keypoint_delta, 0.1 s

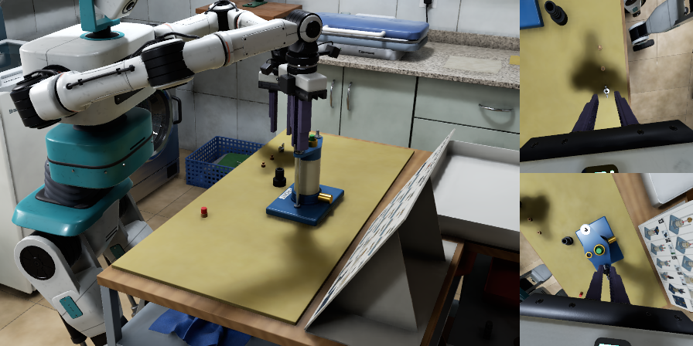R 92 522 1278, 1 100 0, 46 0 -89, 15. L 67 634 1658, 0 100 0, -90 0 43, 39. Base. Camera 713, 0 42 91, 100 -1 0

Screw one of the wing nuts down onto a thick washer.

R500501499514500489482500511 L500500500 B500500500
